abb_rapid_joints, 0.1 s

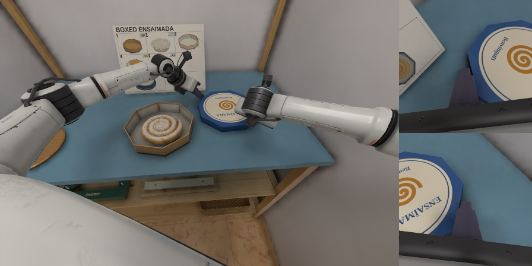R joints 89 9 -101 83 -132 78 97, 630 -25 30, 66 -12 -74, -23 -97 -5, 0. L joints 73 43 -74 72 -102 49 8, 708 242 29, 59 -31 -74, -36 -93 10, 0. Torso joints 323. Base. Camera 144 29 430, 63 24 -74, 36 -93 0
T_ROB_R: MoveAbsJ [89.1,9.4,-100.7,83.2,-132.4,77.9,96.7], vmax, fine, tool0;
T_ROB_R: g_MoveTo 0.0;
T_ROB_L: MoveAbsJ [73.0,43.4,-73.6,72.1,-102.3,48.7,7.8], vmax, fine, tool0;
T_ROB_L: g_MoveTo 0.0;
Set_torso [322.9];
Set_base [0.0,0.0,0.0];

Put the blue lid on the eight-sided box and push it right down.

T_ROB_R: MoveAbsJ [88.3,8.1,-100.9,81.3,-133.0,77.2,96.8], vmax, fine, tool0;
T_ROB_L: MoveAbsJ [72.4,43.0,-74.0,72.7,-103.5,48.0,9.2], vmax, fine, tool0;
